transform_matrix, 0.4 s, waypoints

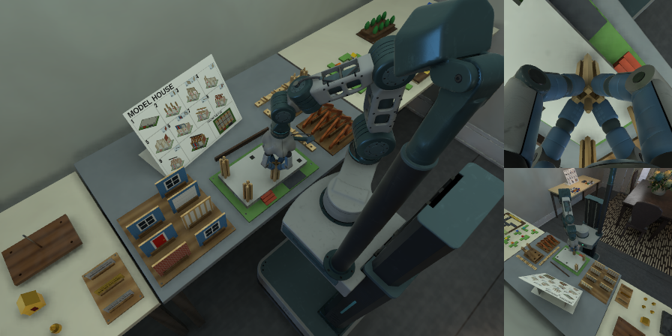R 314 63 933, 0 1 -100, 0 100 1, 18, tips 0 -18 157, 18 0 157, 0 19 157, -19 0 157. Base. Camera -113 533 1819, 43 -36 -82, -64 -76 0
matrix: -1.000 -0.004 -0.004 0.314 -0.004 1.000 0.009 0.063 0.004 0.009 -1.000 0.933; gripper: 0.018; thumb: 0.000 -0.018 0.157; index: 0.018 0.000 0.157; middle: 0.000 0.019 0.157; ring: -0.019 0.000 0.157
base: 0.000 0.000 0.000

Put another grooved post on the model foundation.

matrix: -1.000 -0.004 -0.003 0.314 -0.004 1.000 0.010 0.063 0.003 0.010 -1.000 0.931; gripper: 0.025; thumb: 0.000 -0.023 0.157; index: 0.023 0.000 0.157; middle: 0.000 0.023 0.157; ring: -0.023 0.000 0.157
